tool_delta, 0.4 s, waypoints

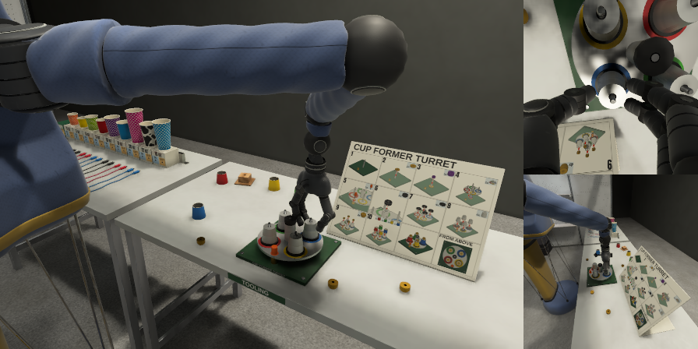R 145 612 1011, -2 100 1, -70 -2 71, 41, tips 0 -32 177, 15 31 178, -15 31 178. Base. Camera 710, -1 40 91, 100 2 0

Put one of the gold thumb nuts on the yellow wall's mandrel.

R507490461500500496500t500500500i500500500m500500500 B500500500
